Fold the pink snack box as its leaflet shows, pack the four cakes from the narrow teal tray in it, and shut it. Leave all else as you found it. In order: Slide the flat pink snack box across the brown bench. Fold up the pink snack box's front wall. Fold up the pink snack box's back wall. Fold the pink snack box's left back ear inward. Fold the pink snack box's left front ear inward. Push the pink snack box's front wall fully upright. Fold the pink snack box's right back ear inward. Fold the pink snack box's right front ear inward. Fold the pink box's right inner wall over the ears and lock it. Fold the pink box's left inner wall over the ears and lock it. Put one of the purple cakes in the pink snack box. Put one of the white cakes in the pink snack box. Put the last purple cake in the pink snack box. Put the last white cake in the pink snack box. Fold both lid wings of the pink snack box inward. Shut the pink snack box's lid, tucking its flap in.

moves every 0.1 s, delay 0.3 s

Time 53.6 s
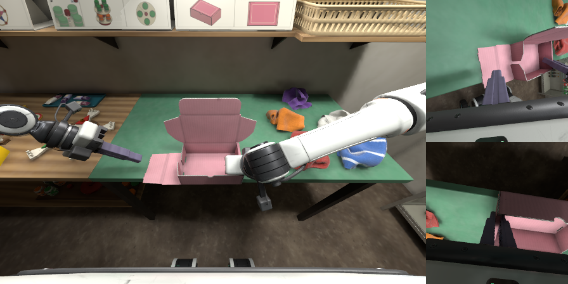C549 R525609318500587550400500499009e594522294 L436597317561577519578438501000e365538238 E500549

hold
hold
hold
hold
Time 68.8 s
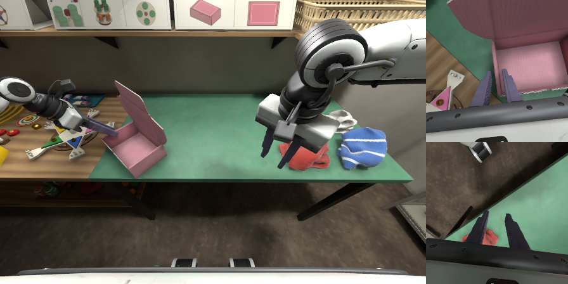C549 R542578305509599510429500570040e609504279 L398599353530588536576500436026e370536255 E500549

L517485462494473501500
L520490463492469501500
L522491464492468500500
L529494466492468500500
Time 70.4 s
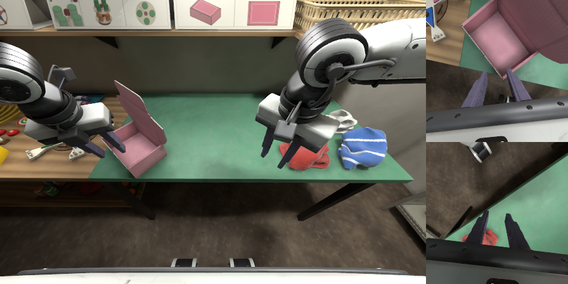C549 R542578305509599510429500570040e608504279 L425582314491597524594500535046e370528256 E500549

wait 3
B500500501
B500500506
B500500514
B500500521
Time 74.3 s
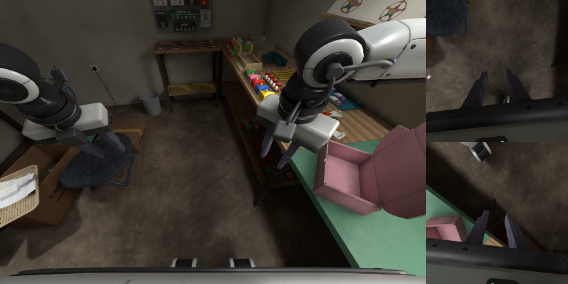C549 R542578305509599510429500570040e608504280 L424582314491597525594500534046e370528255 E500549

hold
hold
hold
hold
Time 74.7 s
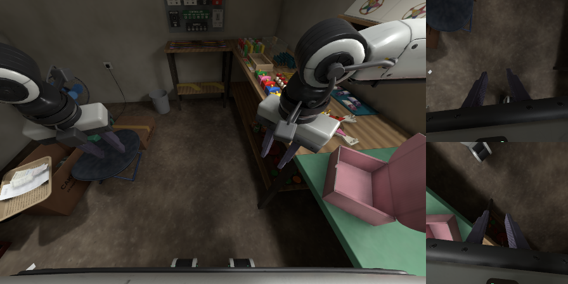C549 R542578305509599510429500570040e609504280 L425582314491597525594500534046e370528255 E500549

B502500500
B506500500
B513500500
B521500500
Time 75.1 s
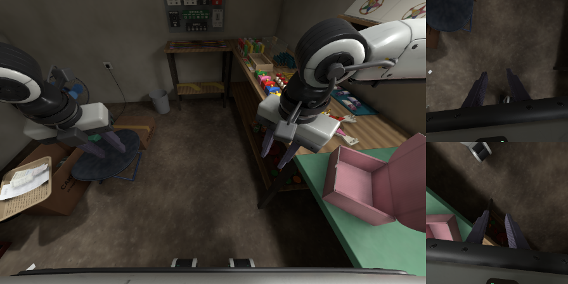C549 R542578305509599510429500570040e609504279 L425582314491597524594500535046e370528255 E500549

B528500500
B535500500
B541500500
B546500500
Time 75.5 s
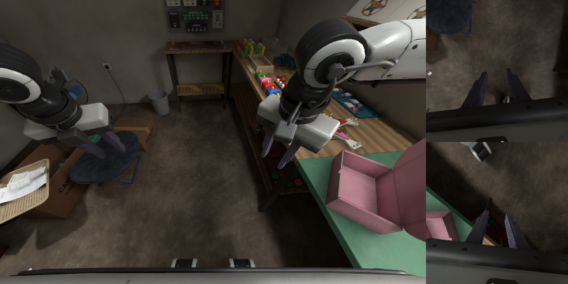C549 R542578305509599510429500570040e609504278 L425582314491597525594500535046e370528254 E500549

B550500500
B555500500
B560500500
B563500500
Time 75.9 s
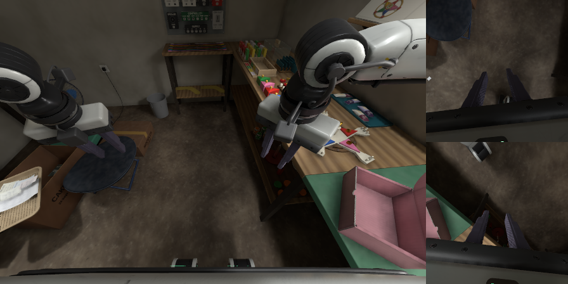C549 R542578305509599510429500570040e609504277 L425582314491597525594500535046e370528253 E500549

B565500500
B568500500
B569500500
B570500500
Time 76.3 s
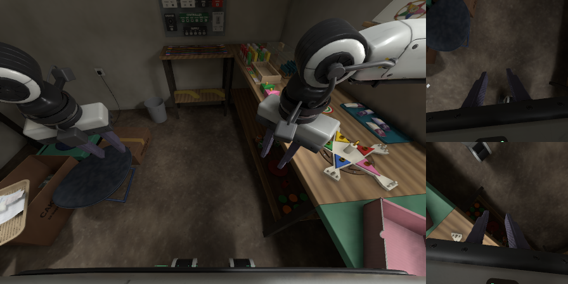C549 R542578305509599510429500570040e609504276 L425582314491597524594500535046e370528252 E500549

B570500500
B569500500
B567500500
B564500500
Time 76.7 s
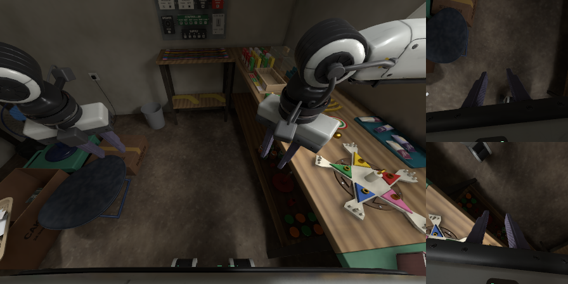C549 R542578305509599510429500570040e609504276 L425582314491597524594500535046e370528251 E500549

B562500500
B558500500
B554500500
B549500500
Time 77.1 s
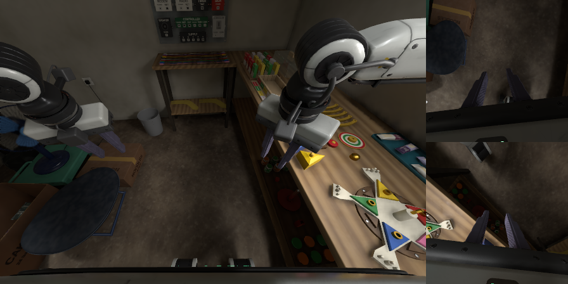C549 R542578305509599509429500570040e608504276 L425582314491597524594500535046e370528252 E500549

B544500500
B538500500
B532500500
B526500500
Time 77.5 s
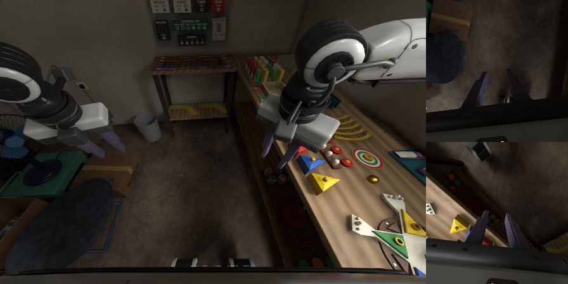C549 R542578305509599509429500570040e609504277 L425582314491597524594500535046e370528253 E500549

B519500500
B512500500
hold
B501500497
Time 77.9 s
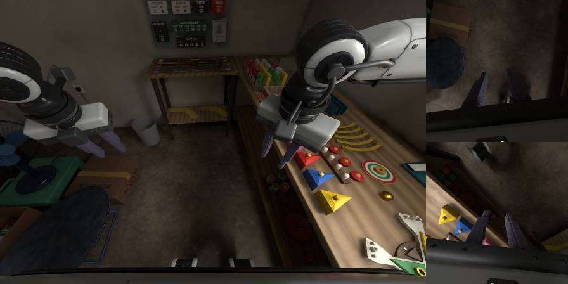C549 R542578305509599509429500570040e608504278 L425582314491597524594500535046e370528254 E500549

B500500493
B501500489
B502500484
B502500478
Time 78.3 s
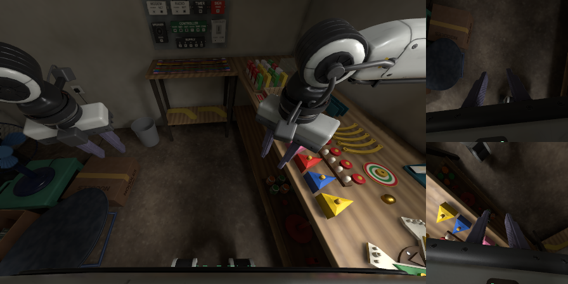C549 R542578305509599510429500570040e608504280 L425582314491597524594500535046e370528255 E500549

B502500473
R501500500 L501500500 B503500469
B503500465
B503500460
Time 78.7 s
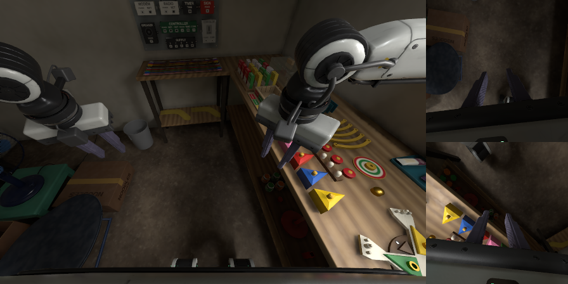C549 R542578305509599510429500570040e608504280 L425582314491597524594500535046e369528254 E500549

B504500456
B504500452
R500500500 L500500501 B504499448
B505499443
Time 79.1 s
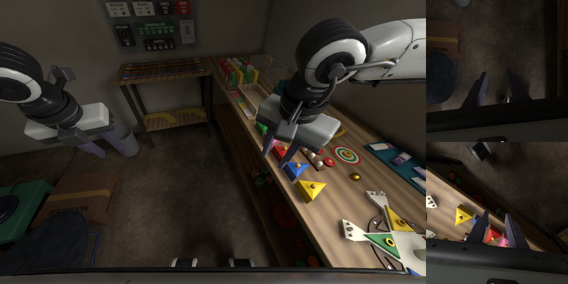C549 R543578305509599510429500570040e608504281 L425582314491597524594500535046e369528253 E500549

B505500440
B505500437
L500500500 B505500434
B506500431
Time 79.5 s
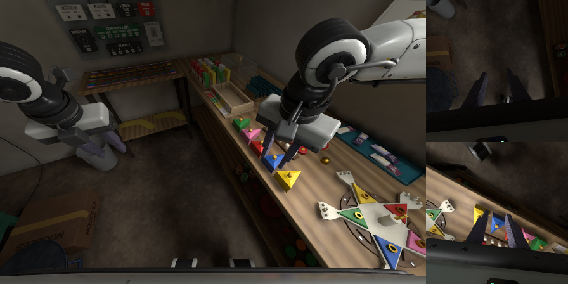C549 R543578305509599510429500570040e607504282 L425582314491597524594500535046e369528252 E500549

R501500500 B506500428
B506499425
B506499423
B506499422
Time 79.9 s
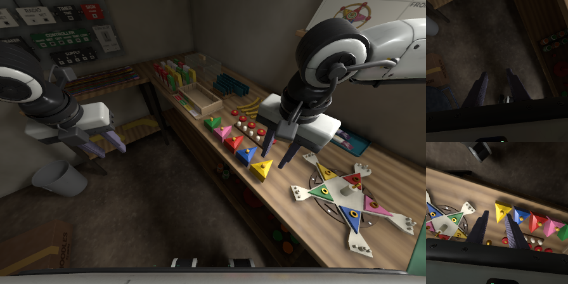C549 R543578305509599510429500570040e607504282 L425582314491597524594500535046e369528252 E500549

B507500420
B507500418
B507500417
L501500500 B507499417
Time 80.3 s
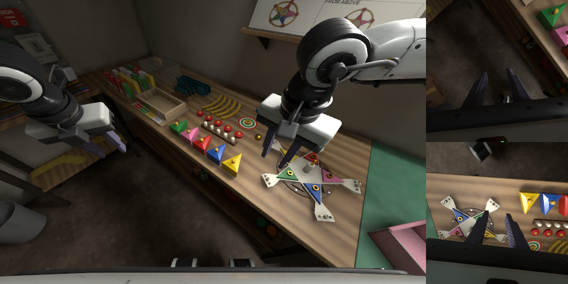C549 R543578305509599510429500570040e607504282 L425582314491597524594500535046e369528251 E500549

B507499417
B506499417
B506500416
R500500499 B507500416
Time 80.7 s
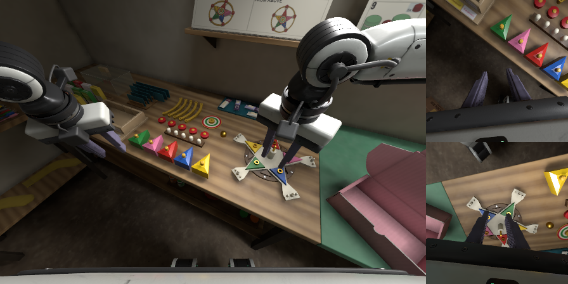C549 R543578305509599510429500570040e607504282 L425582314491597524594500535046e369528251 E500549

B507500418
B507499419
B506499420
B506499421
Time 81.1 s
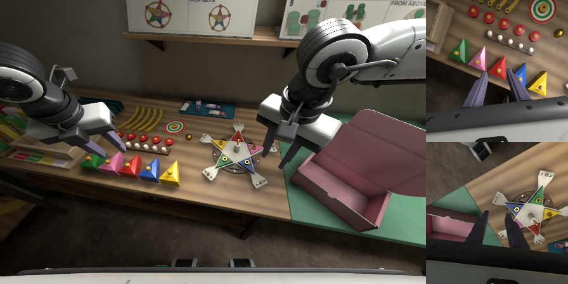C549 R543578305509599510429500570040e607504282 L425582314491597524594500535046e369528251 E500549

R500500500 B506500423
B506500426
B506500428
B506500431
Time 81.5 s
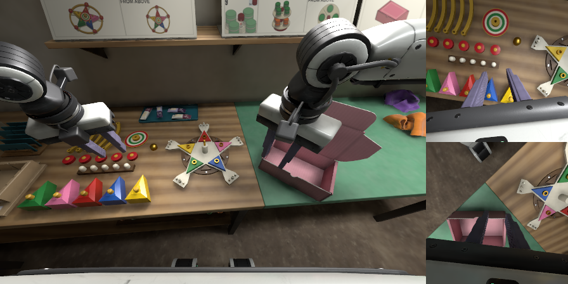C549 R543578305509599510429500570040e607504282 L425582314491597524594500535046e369528252 E500549

B506500434
B505499437
B505499440
R500500500 B504500443
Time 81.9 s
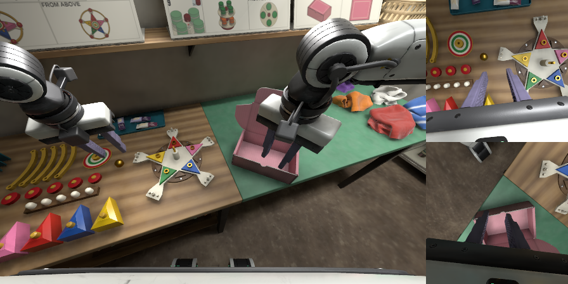C549 R543578305509599510429500570040e607504281 L425582314491597524594500535046e369528252 E500549

L499500500 B504500447
B504500452
B504500456
B503500460
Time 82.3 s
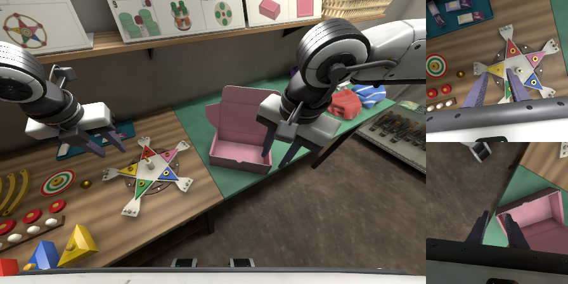C549 R543578305509599510429500570040e607504281 L425582314491597524594500535046e369528253 E500549

B503500464
B503500469
B502500474
R499500500 L499500499 B502500478
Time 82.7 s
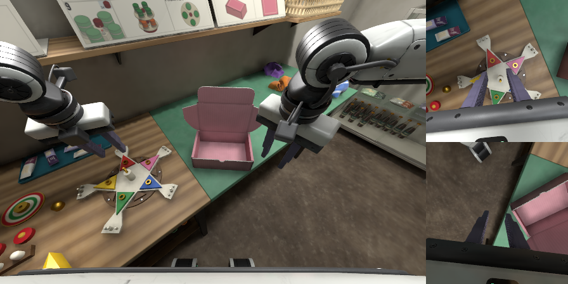C549 R543578305509599510429500570040e608504281 L425582314491597524594500535046e369528254 E500549

B501500483
B501500488
B501500493
hold
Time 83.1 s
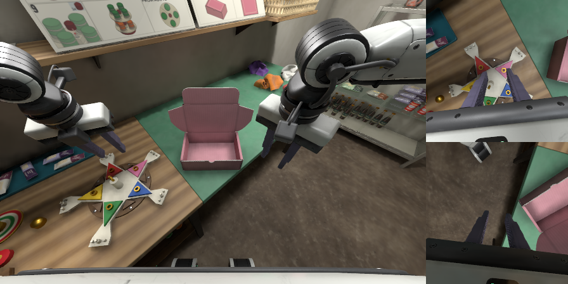C549 R542578305509599510429500570040e608504280 L425582314491597524594500535046e370528255 E500549

hold
hold
hold
hold
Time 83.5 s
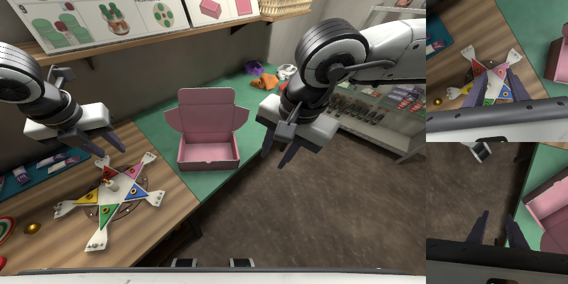C549 R542578305509599510429500570040e609504279 L425582314491597524594500535046e370528255 E500549

E512500
E536500
E561500
E570500
E556500
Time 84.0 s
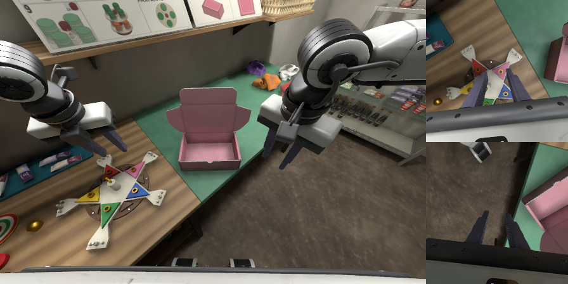C549 R544578304509599509431500572040e610504276 L427582316492597525595500532046e371528259 E502549

hold
hold
hold
hold
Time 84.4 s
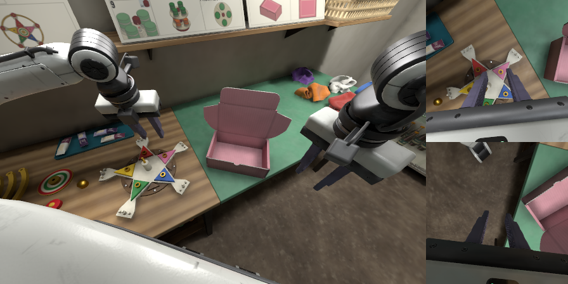C549 R563578289512599507452500588040e619504246 L453582333498597526600500506046e383528292 E517549

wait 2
R501500503500501501500 L502502502501498500500
R508502518499508508500 L510510515503487500500
R515505534498515515500 L514519525506475500500
R520507541497518517500 L494518519508470501500
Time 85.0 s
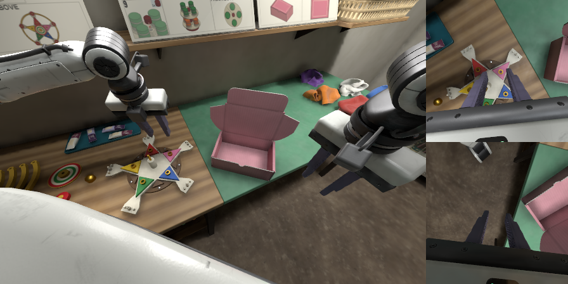C549 R564578288512599506455500589040e619504243 L455582334499597526600500503046e385528295 E518549

R519506541498519517500 L466512508508470502500
R517504541499519518500 L450509500508470503500
R518505542499519518500e501515505 L449508498507471503500
R518506544498519518500e497514510 L449507498506472504500
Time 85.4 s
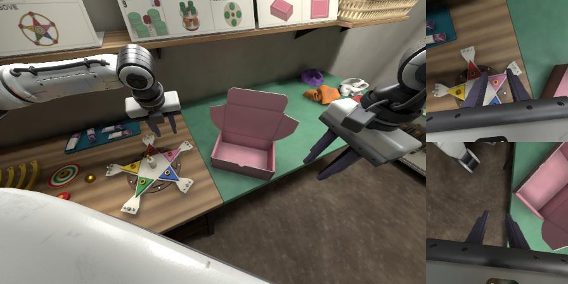C549 R570580300494600502473496596040e622511241 L457588341489594532594500534046e391530302 E518549

R513504545498519518500 L448507498506472505500
R503503546498519517500 L449508500506471506500
R494501544499517515500 L450509503505471506500
R494500527500510508500 L452512511504471507500e500501501
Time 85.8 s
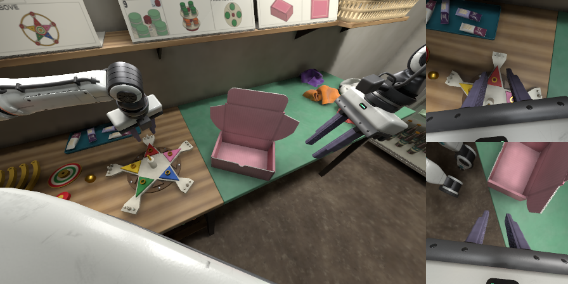C549 R578582319467594504504497600040e622518245 L434592341470590532569497572046e384532295 E518549

R497499509 L455514519503472507500
R499499501501501500500 L460512527502473507500
R499500500 L465512532502474507500
L471511538502478506500
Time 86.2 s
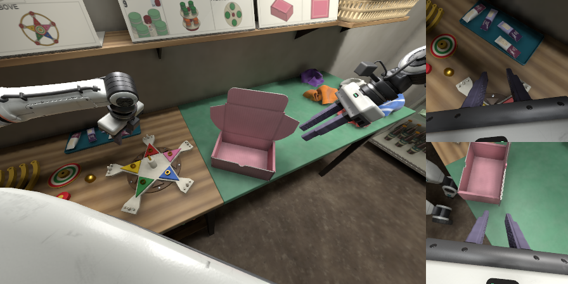C549 R578583336450586511527503596040e617525253 L412596343449584520531496595046e382533292 E518549

L475509541501483505500
L479508539500487504500
L482507535501490503500
L486505528501493502500
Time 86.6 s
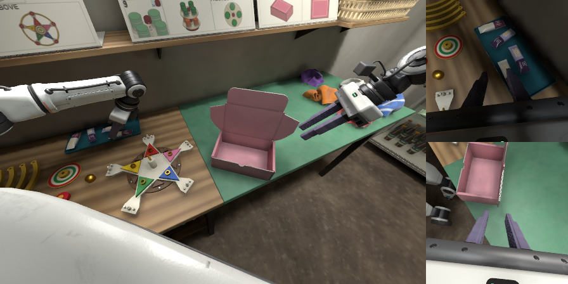C549 R578583336450586512528503596040e618525253 L396602357437578499492494599046e391536301 E518549

L494502515501497501500
hold
L501500502
hold
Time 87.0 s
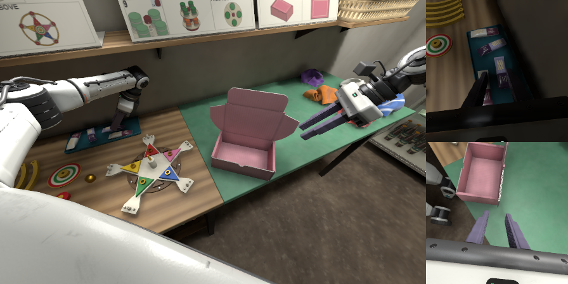C549 R578583336450586512528502596040e618525253 L387605371435574486473494596046e406540311 E518549

L500501501502501498497e495495499
L498500501507500494500
L494502501509500492500
L489510500505500495500
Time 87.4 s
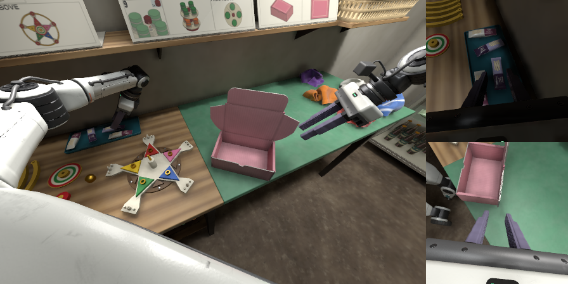C549 R578583336450586512528502596040e618525253 L386605373434574487473493596046e407540312 E518549

L488517499
L489517499
L491512499500500500477
L495505500
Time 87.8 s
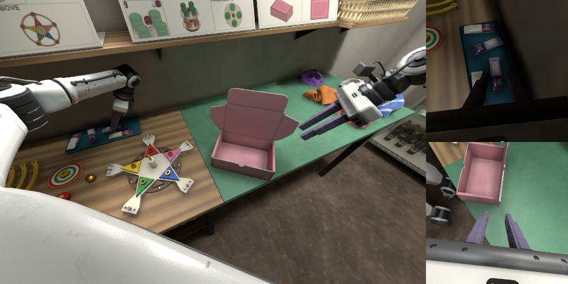C549 R578583336450586512527502596040e618525253 L384607373440580494472486595043e399539308 E518549

L499501500
hold
hold
hold
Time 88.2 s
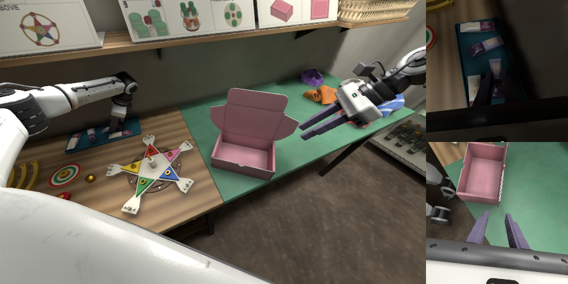C549 R578583336450586512527502596040e618525253 L380612372440580494472486595020e399541307 E518549

hold
hold
hold
hold
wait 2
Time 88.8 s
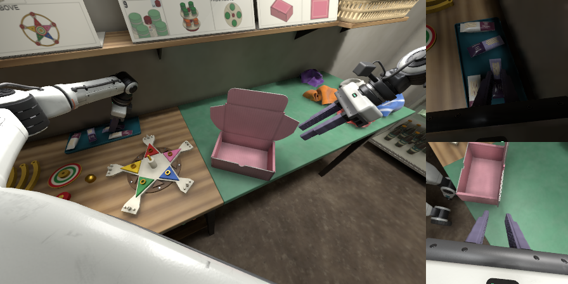C549 R578583336450586512528502596040e618525253 L380612372440580494472486595020e398541307 E518549

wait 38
L505494499
L518479497
L528470489
L530477473
L528489460e482493487
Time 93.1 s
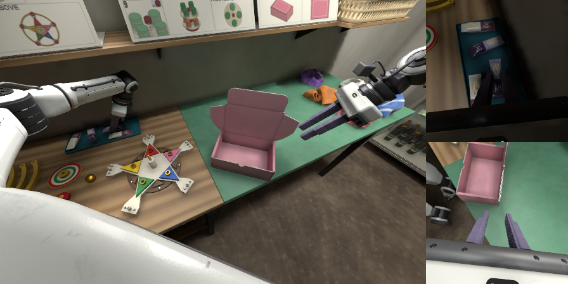C549 R578583336450586512528502596040e618525253 L382610372440580494472486595020e398540307 E518549

L527493456
L529493457499500500500
L534491462499502500500
L539489469498507500500e503495503
